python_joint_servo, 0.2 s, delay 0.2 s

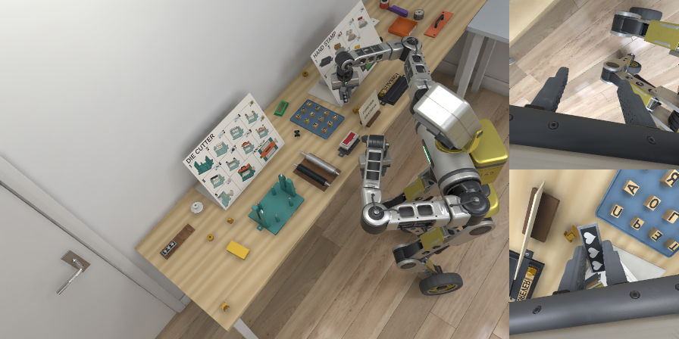R joints 99 100 -86 114 -86 103 109, 293 -466 139, -1 0 -100, 100 -7 -1, 22. L joints 93 1 -88 110 -87 91 16, 271 -71 103, 0 0 -100, -100 7 0, 64. Torso joints 335. Base. Camera 563 781 1576, 10 -55 -83, -98 10 -18
right.servo_j([1.729, 1.747, -1.503, 1.998, -1.501, 1.790, 1.903])
right.gripper.move(0.022)
left.servo_j([1.617, 0.015, -1.529, 1.922, -1.515, 1.596, 0.271])
left.gripper.move(0.064)
torso.move(0.335)
base.move(0.000, 0.000, 0.000)

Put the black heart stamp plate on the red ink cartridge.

right.servo_j([1.677, 1.664, -1.502, 2.054, -1.491, 1.730, 1.493])
right.gripper.move(0.018)
